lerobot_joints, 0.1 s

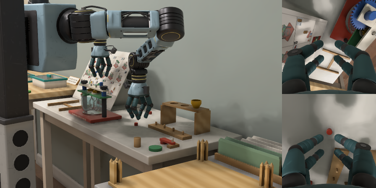R joints 96 48 -123 120 -102 63 -104, 378 -172 48, 0 0 -100, 100 -4 0, 21, tips 19 -19 131, 19 19 131, -19 19 131, -19 -19 131. L joints 109 43 -114 107 -80 76 -109, 459 165 175, 0 0 -100, -98 -20 0, 22, tips 19 19 131, 19 -19 131, -19 -19 131, -19 19 131. Torso joints 718. Base. Camera -755 -1329 430, 69 70 -18, 71 -70 0
{"right_j1.pos": 95.6, "right_j2.pos": 47.7, "right_j3.pos": -122.7, "right_j4.pos": 119.6, "right_j5.pos": -101.5, "right_j6.pos": 63.4, "right_j7.pos": -104.0, "right_grip.pos": 19, "right_thumb_x.pos": 18.5, "right_thumb_y.pos": -18.5, "right_thumb_z.pos": 130.6, "right_index_x.pos": 18.6, "right_index_y.pos": 18.7, "right_index_z.pos": 130.7, "right_middle_x.pos": -18.6, "right_middle_y.pos": 19.2, "right_middle_z.pos": 130.7, "right_ring_x.pos": -18.6, "right_ring_y.pos": -19.1, "right_ring_z.pos": 130.7, "left_j1.pos": 109.2, "left_j2.pos": 43.1, "left_j3.pos": -114.5, "left_j4.pos": 106.5, "left_j5.pos": -79.8, "left_j6.pos": 75.7, "left_j7.pos": -109.1, "left_grip.pos": 19, "left_thumb_x.pos": 18.9, "left_thumb_y.pos": 18.9, "left_thumb_z.pos": 130.7, "left_index_x.pos": 18.6, "left_index_y.pos": -19.0, "left_index_z.pos": 131.1, "left_middle_x.pos": -18.6, "left_middle_y.pos": -19.0, "left_middle_z.pos": 130.7, "left_ring_x.pos": -18.6, "left_ring_y.pos": 18.8, "left_ring_z.pos": 130.7, "t1.pos": 717.6, "forward.pos": 0.0, "left.pos": 0.0, "turn_left.pos": 0.0}

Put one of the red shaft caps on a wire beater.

{"right_j1.pos": 95.5, "right_j2.pos": 47.6, "right_j3.pos": -122.9, "right_j4.pos": 119.4, "right_j5.pos": -101.8, "right_j6.pos": 63.1, "right_j7.pos": -104.6, "right_grip.pos": 19, "right_thumb_x.pos": 18.5, "right_thumb_y.pos": -18.7, "right_thumb_z.pos": 130.7, "right_index_x.pos": 18.6, "right_index_y.pos": 19.2, "right_index_z.pos": 130.3, "right_middle_x.pos": -18.6, "right_middle_y.pos": 19.5, "right_middle_z.pos": 130.8, "right_ring_x.pos": -18.6, "right_ring_y.pos": -19.4, "right_ring_z.pos": 130.8, "left_j1.pos": 109.3, "left_j2.pos": 43.1, "left_j3.pos": -114.5, "left_j4.pos": 106.5, "left_j5.pos": -79.7, "left_j6.pos": 75.7, "left_j7.pos": -109.1, "left_grip.pos": 20, "left_thumb_x.pos": 18.9, "left_thumb_y.pos": 18.9, "left_thumb_z.pos": 130.7, "left_index_x.pos": 18.6, "left_index_y.pos": -18.7, "left_index_z.pos": 130.7, "left_middle_x.pos": -18.6, "left_middle_y.pos": -19.4, "left_middle_z.pos": 130.9, "left_ring_x.pos": -18.6, "left_ring_y.pos": 19.1, "left_ring_z.pos": 130.8, "t1.pos": 717.7, "forward.pos": 0.1, "left.pos": -0.1, "turn_left.pos": 0.0}
